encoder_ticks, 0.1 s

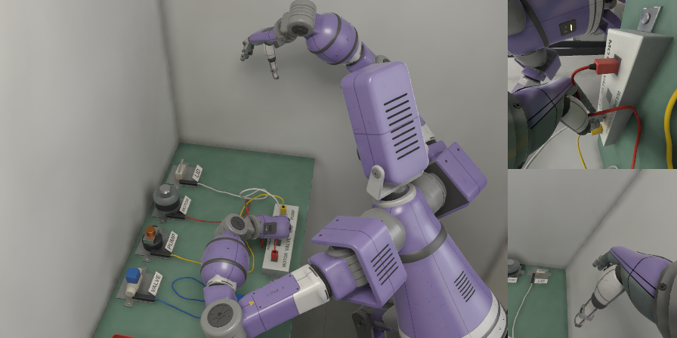R joints 154 15 -68 61 -110 99 -141, 606 -59 441, 12 -2 -99, 99 5 12, 96, tips 15 -12 123, 21 106 124, 4 106 125, -13 107 122. L joints 87 70 -67 124 134 -52 -136, 386 82 60, 42 -70 -58, 83 55 -5, 4, tips 14 -33 124, 15 -60 126, 7 -45 63, -10 -43 55. Torso joints 334. Base. Camera -248 847 1208, 51 -52 -68, -72 -69 0
3795,2214,1274,2740,799,3177,447,96,15,-12,123,21,106,124,4,106,125,-13,107,122,3040,2843,1285,3454,3567,1453,495,4,14,-33,124,15,-60,126,7,-45,63,-10,-43,55,334,0,0,2048

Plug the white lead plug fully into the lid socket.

3795,2212,1274,2735,799,3176,445,96,15,-12,123,21,106,124,4,106,125,-13,107,122,3026,2833,1282,3432,3565,1450,473,0,19,-68,107,23,-23,105,7,-45,63,-10,-42,56,334,0,0,2048
